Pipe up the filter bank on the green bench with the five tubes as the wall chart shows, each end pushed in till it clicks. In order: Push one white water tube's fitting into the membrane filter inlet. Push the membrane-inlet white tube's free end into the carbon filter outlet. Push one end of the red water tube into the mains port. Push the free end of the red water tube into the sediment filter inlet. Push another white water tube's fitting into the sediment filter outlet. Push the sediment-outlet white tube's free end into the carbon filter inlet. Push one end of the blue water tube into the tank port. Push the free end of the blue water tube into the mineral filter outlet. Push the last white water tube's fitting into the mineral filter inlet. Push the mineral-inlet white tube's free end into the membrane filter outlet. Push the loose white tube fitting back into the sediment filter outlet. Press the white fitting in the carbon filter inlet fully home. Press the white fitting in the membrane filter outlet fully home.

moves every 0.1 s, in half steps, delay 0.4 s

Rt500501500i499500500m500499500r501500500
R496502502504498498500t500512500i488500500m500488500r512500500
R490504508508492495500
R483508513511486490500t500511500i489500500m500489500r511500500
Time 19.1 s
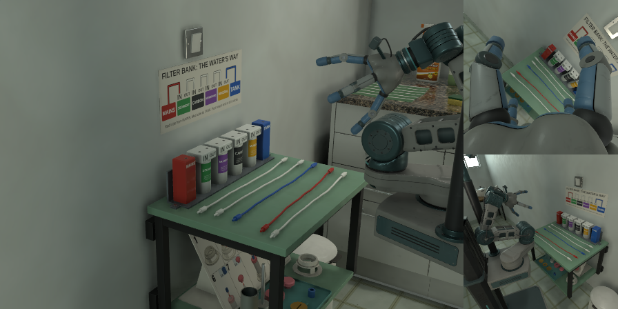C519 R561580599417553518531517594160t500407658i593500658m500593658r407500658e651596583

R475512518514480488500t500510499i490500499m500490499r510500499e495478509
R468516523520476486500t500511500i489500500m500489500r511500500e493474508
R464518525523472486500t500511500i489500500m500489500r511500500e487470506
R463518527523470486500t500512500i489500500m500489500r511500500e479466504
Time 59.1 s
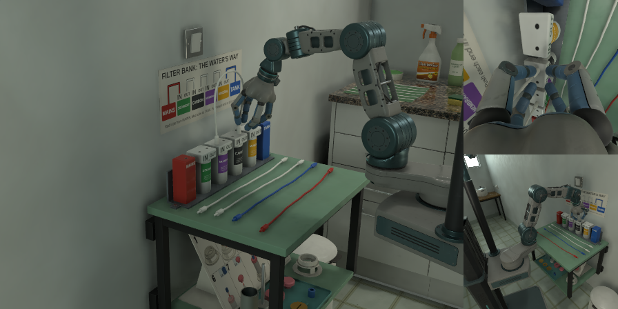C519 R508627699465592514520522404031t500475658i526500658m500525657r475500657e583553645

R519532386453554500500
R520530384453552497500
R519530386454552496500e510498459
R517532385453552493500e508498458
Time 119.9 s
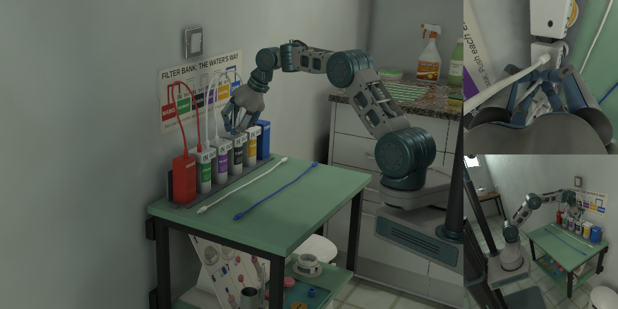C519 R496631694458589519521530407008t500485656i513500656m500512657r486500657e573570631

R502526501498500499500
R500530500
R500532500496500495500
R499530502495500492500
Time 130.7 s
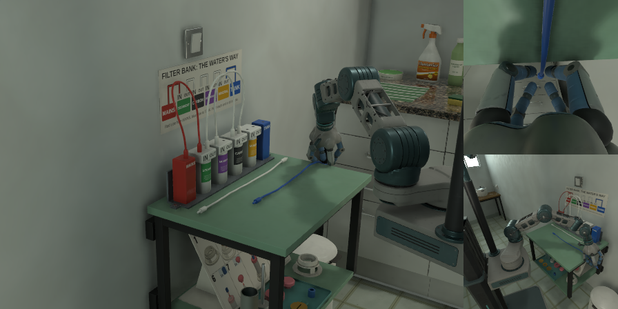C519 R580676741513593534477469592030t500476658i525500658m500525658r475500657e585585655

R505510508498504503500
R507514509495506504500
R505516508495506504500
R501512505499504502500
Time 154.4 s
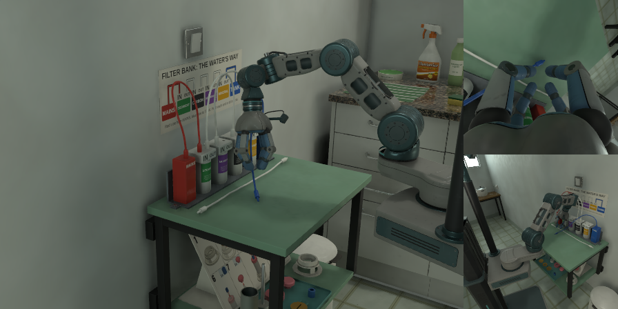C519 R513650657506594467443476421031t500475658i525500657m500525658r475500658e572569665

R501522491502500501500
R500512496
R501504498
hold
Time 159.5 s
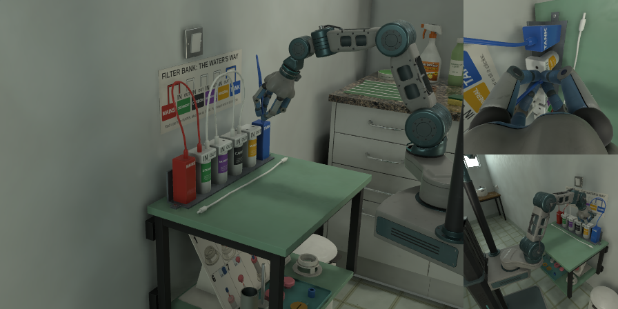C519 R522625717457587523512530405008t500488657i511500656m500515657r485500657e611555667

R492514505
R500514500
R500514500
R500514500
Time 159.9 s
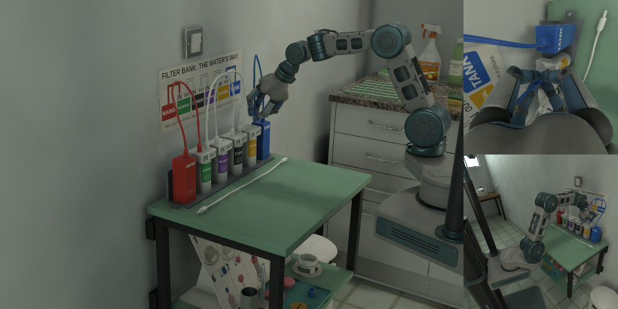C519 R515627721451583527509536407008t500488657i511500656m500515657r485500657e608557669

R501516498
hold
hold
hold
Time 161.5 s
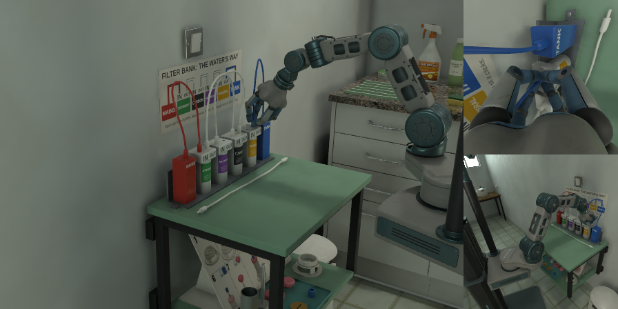C519 R515632722451583527509536407007t500488657i511500656m500514657r485500657e606558670

R500496500
R500494500
hold
hold
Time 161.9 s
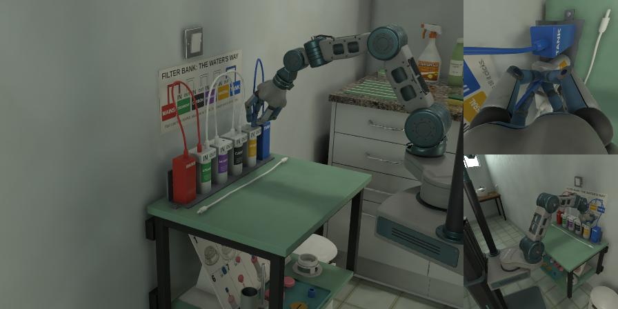C519 R515632722452583527510535407007t500488657i511500656m500514657r485500657e606558670

hold
R500500500
hold
hold
hold
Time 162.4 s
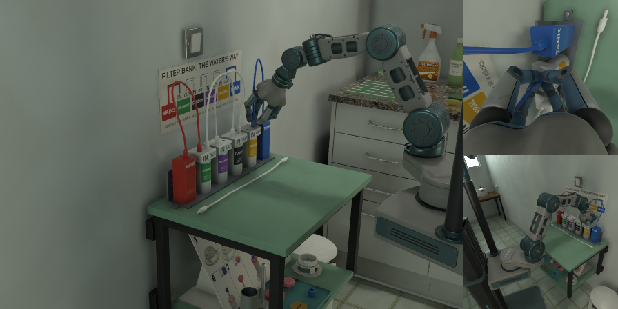C519 R514632722454585526511534407007t500488657i511500656m500514657r485500657e605558670

Rt500527482i465500472m500460469r540500469
R502498501t500520487i474500480m500469477r532500477
Rt500503496i494500494m500490492r511500492
R502496501t500489500i511500501m500508499r493500499
Rt500487501i514500502m500511500r490500500
Rt500486502i515500503m500512501r489500501
Rt500494501i509500501m500507501r493500501
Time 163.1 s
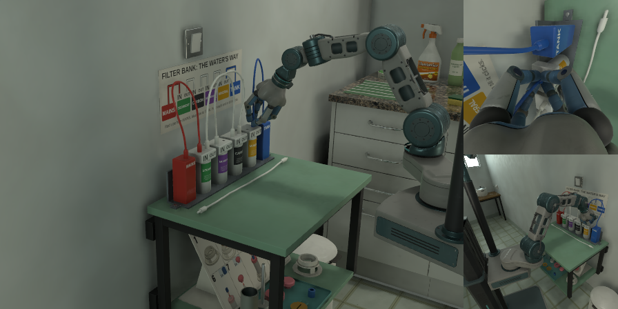C519 R514632722454585526511534407007t500488657i511500656m500514657r485500657e605558670

Ri503500501m500502501r498500501
Rt500501500i499500500
Rt500501500r501500500
R501500498m500499500
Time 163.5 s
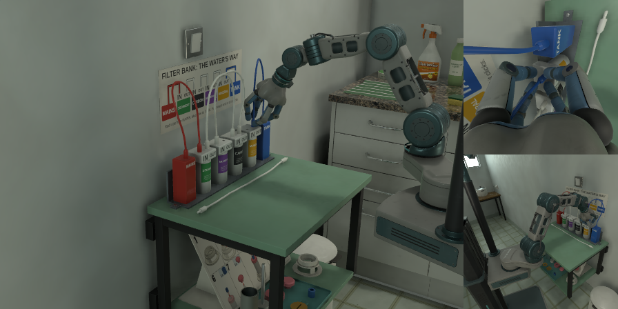C519 R515631722454585526510534407029t500476657i523500657m500523657r477500657e605558670

R505492496
R511482493
R527474481
R546468469498502499500
R555468465493518500500
R553478469485540502500
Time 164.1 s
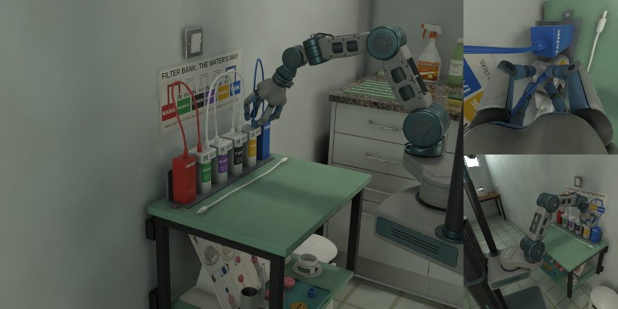C519 R515631722454585526510534407032t500475657i525500658m500525658r475500657e606558670

R536496479477556503500
R516510493475566504500
R504520500476570505500
R502520501480570507500
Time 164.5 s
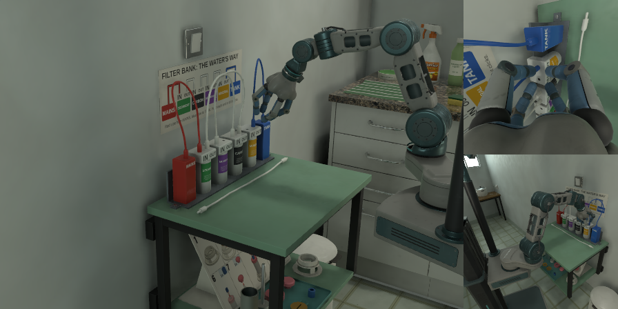C519 R524624716455585527505532406031t500475657i525500658m500525658r475500657e615553665

R504518500483572509500
R506518501485572510500
R506520501488572509500
R504518500489572510500
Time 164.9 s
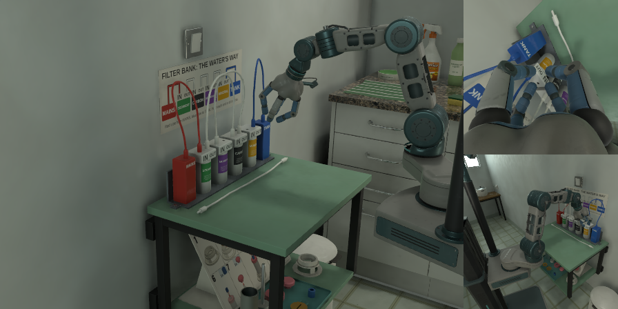C519 R529626714465588531460515410031t500475657i525500658m500525658r475500657e614552662

R504518500491572511500
R506518501493574512500
R506520501496574514500
R504520500500572516500e466516498
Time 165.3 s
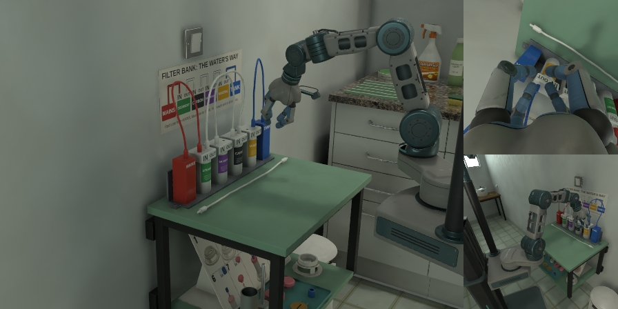C519 R531630714477590536418501443031t500475657i525500658m500525658r475500657e608553660

R504518500502572515500
R506518501502572515500
R503520499506570517500
R506520501508572518500
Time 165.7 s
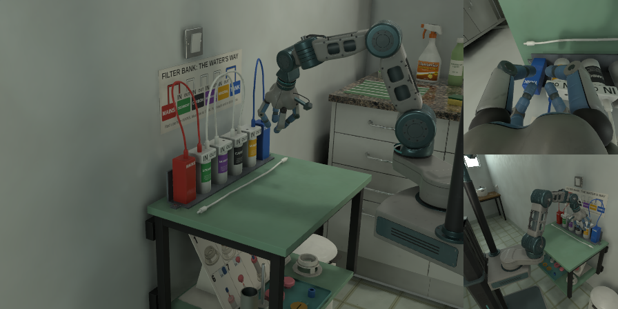C519 R532634714489591540401490495031t500475657i525500658m500525658r475500657e600555659

R508518502509572520500
R504518500512568519500
R504518500515564518500
R504516500515558518500
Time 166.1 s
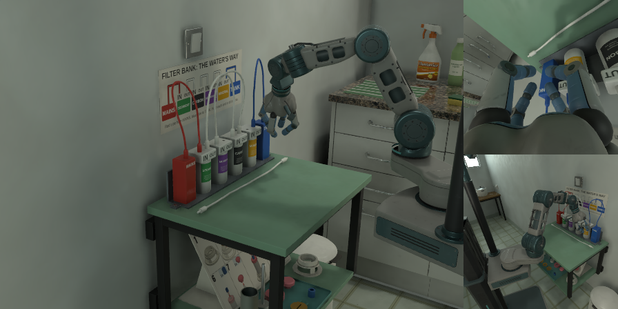C519 R533638715501589545414478546031t500475657i525500658m500525658r475500657e592558658

R503514502512544514500
R502508501510530511500
R502504501506516506500
hold
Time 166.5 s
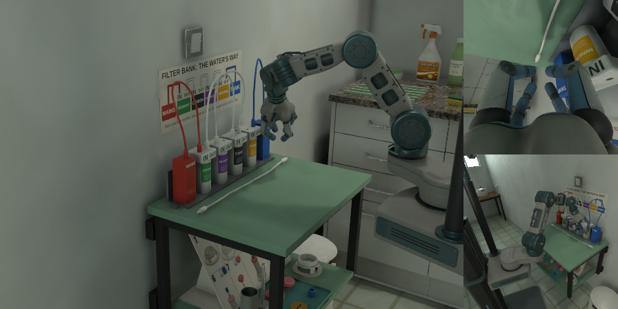C519 R535642715513586549453462580031t500475657i525500658m500525658r475500657e583562657

hold
hold
R501518505498502499500t500510500i495500500m500495500r505500500
R503538514
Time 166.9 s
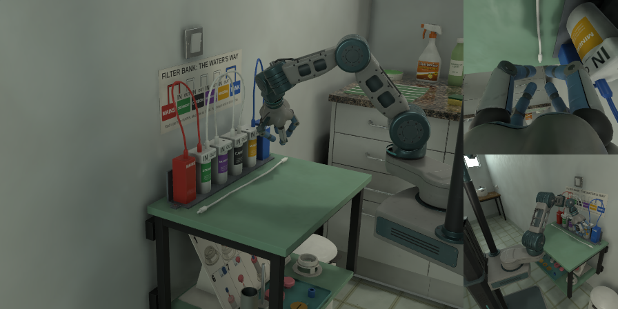C519 R536644715518584551477453585031t500475657i525500658m500525658r475500657e579564656

R505560526500502500500t500505500i495500500m500495500r505500500
R507572532500502500500t500503500i495500500m500495500r505500500
R509572536500502500500i495500500m500495500r505500500
R512562535t500507497i492500496m500491496r508500496e497532528
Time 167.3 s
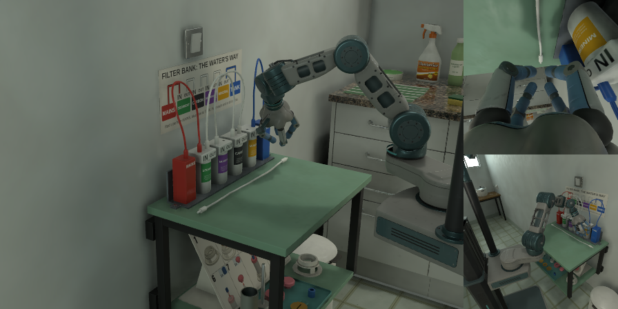C519 R536647716519584551478453586025t500479658i523500658m500523658r477500657e578565656

R513546529499500502500t500501500i498500500m500498500r502500500
R513530524
R518516532496498502500
R527504544493498503500
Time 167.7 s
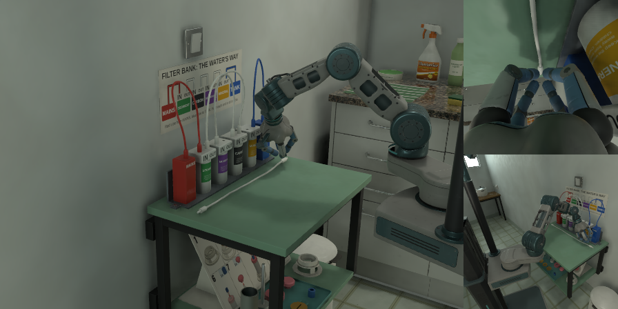C519 R538661723521584550479453586014t500484658i517500658m500517658r483500657e575571662

R533500550492500502500t500499500
R530500551489500503500
R529502550485498505500
R532504552482498508500
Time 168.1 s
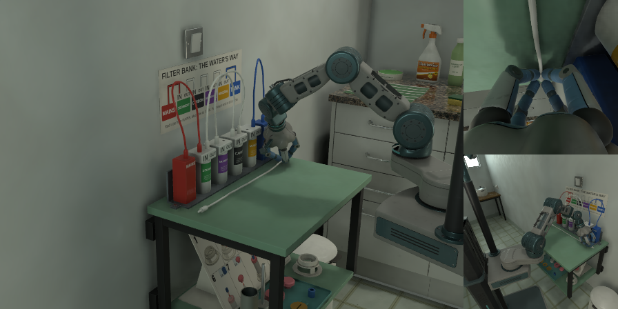C519 R541667730520585549479455587012t500485657i516500657m500516657r484500657e576575667

R533508550485498505500i499500500
R531514546491498504500
R527524544
R527530544
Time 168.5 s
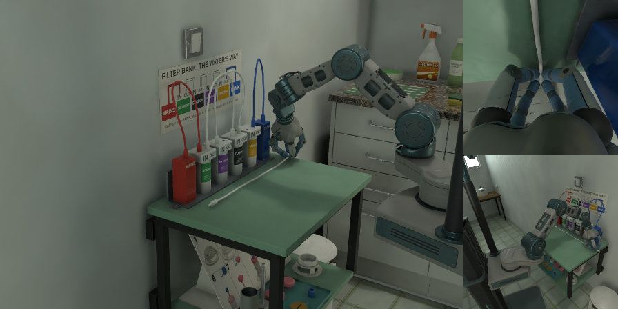C519 R548668741517590541480463591013t500484657i516500658m500516658r484500657e582574675

R522530537500500500500
R519528527
R511516516
hold
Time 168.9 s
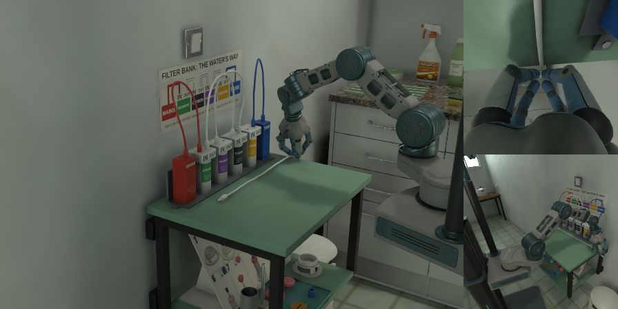C519 R555672751514592535480468593013t500484657i515500658m500516658r484500657e588576683

hold
hold
hold
Rt500496500i504500500m500503500r497500500
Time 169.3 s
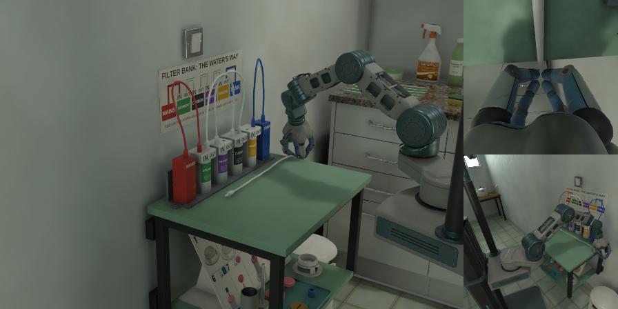C519 R558676756515593535480468593013t500484657i515500658m500516658r484500657e589580688

Rt500491500i510500500m500509500r491500500
hold
hold
hold
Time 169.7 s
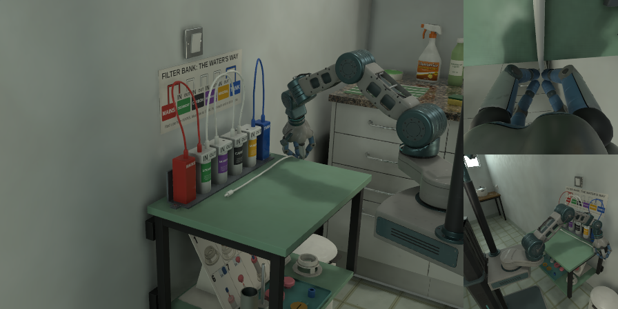C519 R558676756515592535480468593013t500484657i515500658m500516658r484500657e589580688

Rt500498500i501500500
hold
hold
hold
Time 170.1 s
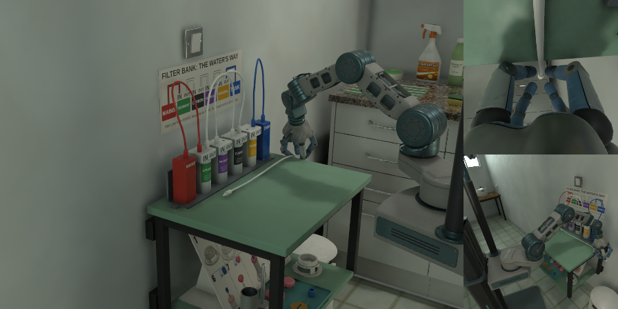C519 R558676756515593535480468593029t500476657i525500658m500524658r476500657e589580688

R501504503498500496500
R503508507492498490500
R503510511490498489500t500500501
R501510510490498489500
